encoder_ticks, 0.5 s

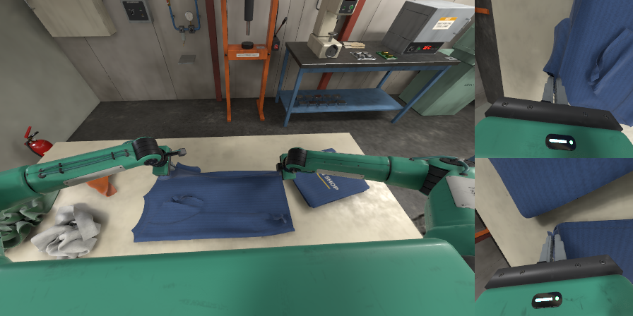R joints 62 52 -94 111 -137 66 -18, 552 -244 867, 36 -1 -93, -93 1 -36, 5. L joints 66 58 -86 118 51 -72 -24, 548 266 948, 35 0 -93, -93 0 -35, 4. Torso joints 741. Base. Head -3 52. Camera 131 -4 1525, 62 -3 -79, -5 -100 0
2757,2634,983,3313,486,2795,1845,5,2794,2706,1067,3395,2630,1231,1775,4,741,0,0,2048,2015,2635

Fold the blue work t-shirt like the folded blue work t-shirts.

2713,2664,977,3378,341,2790,1927,5,2719,2774,1047,3538,2452,1239,1892,4,741,0,0,2048,2014,2634
